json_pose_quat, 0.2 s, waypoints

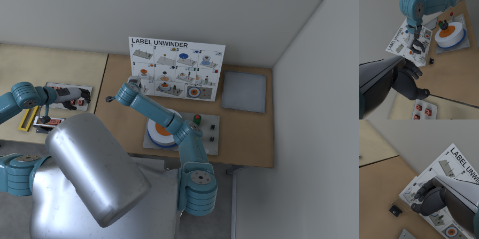R 473 56 121, 0 -1 -100, 100 5 0, 15, tips 15 33 123, 21 61 125, 4 64 125. L 356 257 203, 0 1 -100, -67 75 0, 43, tips 15 -18 124, 21 -76 126, 4 -75 126. Base. Camera 34 -185 1077, 32 3 -95, 10 -100 0
{"right": {"position": [0.473, 0.056, 0.121], "rotation": [0.002, 0.690, 0.724, -0.002], "gripper": 0.015, "thumb": [0.015, 0.033, 0.123], "index": [0.021, 0.061, 0.125], "middle": [0.004, 0.064, 0.125]}, "left": {"position": [0.356, 0.257, 0.203], "rotation": [0.003, -0.357, 0.934, 0.002], "gripper": 0.043, "thumb": [0.015, -0.018, 0.124], "index": [0.021, -0.076, 0.126], "middle": [0.004, -0.075, 0.126]}, "base": [0.000, 0.000, 0.000]}

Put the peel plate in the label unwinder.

{"right": {"position": [0.471, 0.067, 0.107], "rotation": [-0.001, 0.709, 0.705, 0.000], "gripper": 0.020, "thumb": [0.015, 0.030, 0.125], "index": [0.021, 0.064, 0.125], "middle": [0.004, 0.064, 0.126]}, "left": {"gripper": 0.042, "index": [0.021, -0.075, 0.126], "middle": [0.004, -0.076, 0.126]}}
